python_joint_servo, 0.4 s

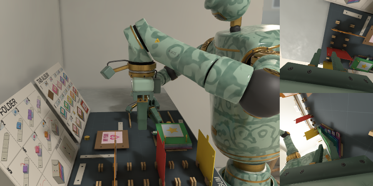R joints 57 53 -70 109 145 -67 33, 370 -82 841, -33 86 -39, 1 -42 -91, 22. L joints 102 65 -71 107 148 -138 96, 472 344 1010, 0 -1 -100, -1 -100 1, 35. Torso joints 241. Base. Camera 521 1000 1266, -6 -96 -26, -100 7 0
right.servo_j([0.997, 0.923, -1.226, 1.908, 2.535, -1.167, 0.568])
right.gripper.move(0.022)
left.servo_j([1.779, 1.128, -1.241, 1.874, 2.591, -2.406, 1.671])
left.gripper.move(0.035)
torso.move(0.241)
base.move(0.000, 0.000, 0.000)

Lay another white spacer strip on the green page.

right.servo_j([1.023, 1.055, -1.193, 1.971, 2.594, -1.214, 0.593])
left.servo_j([1.763, 0.809, -1.269, 1.703, 2.468, -2.340, 1.767])
left.gripper.move(0.030)
torso.move(0.240)
